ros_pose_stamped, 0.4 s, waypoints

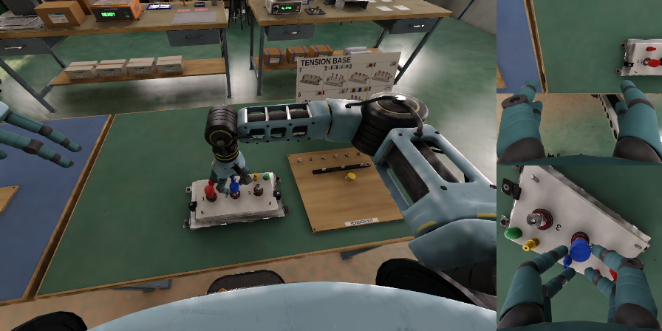R 406 7 96, -1 0 -100, -52 85 0, 32, tips 18 -23 131, 19 25 132, -19 15 129, -19 -14 129. L 378 362 311, 0 0 -100, 0 -100 0, 112, tips 19 66 131, 19 -66 131, -19 -66 131, -19 66 131. Base. Camera 125 -8 570, 57 -8 -82, -13 -99 0
right_pose: {position: {x: 0.4056, y: 0.0071, z: 0.0956}, orientation: {x: 0.272, y: -0.962, z: 0.000, w: 0.003}}
right_gripper: {position: 0.0317}
right_thumb: {thumb_x: 0.0184, thumb_y: -0.0231, thumb_z: 0.1312}
right_index: {index_x: 0.0186, index_y: 0.0248, index_z: 0.1319}
right_middle: {middle_x: -0.0186, middle_y: 0.0153, middle_z: 0.1289}
right_ring: {ring_x: -0.0186, ring_y: -0.0139, ring_z: 0.1288}
left_pose: {position: {x: 0.3781, y: 0.3618, z: 0.3106}, orientation: {x: -1.000, y: 0.000, z: 0.001, w: 0.000}}
left_gripper: {position: 0.1117}
left_thumb: {thumb_x: 0.0186, thumb_y: 0.0661, thumb_z: 0.1310}
left_index: {index_x: 0.0186, index_y: -0.0661, index_z: 0.1310}
left_middle: {middle_x: -0.0186, middle_y: -0.0661, middle_z: 0.1310}
left_ring: {ring_x: -0.0186, ring_y: 0.0661, ring_z: 0.1310}
base: {forward: 0.0000, left: 0.0000, turn_left: 0.000}

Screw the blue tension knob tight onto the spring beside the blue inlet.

right_pose: {position: {x: 0.3929, y: 0.0159, z: 0.0958}, orientation: {x: 0.661, y: -0.751, z: -0.002, w: 0.002}}
right_gripper: {position: 0.0322}
right_thumb: {thumb_x: 0.0184, thumb_y: -0.0241, thumb_z: 0.1312}
right_index: {index_x: 0.0186, index_y: 0.0248, index_z: 0.1310}
right_middle: {middle_x: -0.0186, middle_y: 0.0233, middle_z: 0.1309}
right_ring: {ring_x: -0.0186, ring_y: -0.0240, ring_z: 0.1311}
left_pose: {position: {x: 0.3783, y: 0.3620, z: 0.3104}, orientation: {x: -1.000, y: 0.000, z: 0.001, w: 0.000}}
base: {forward: -0.0001, left: -0.0001, turn_left: 0.000}
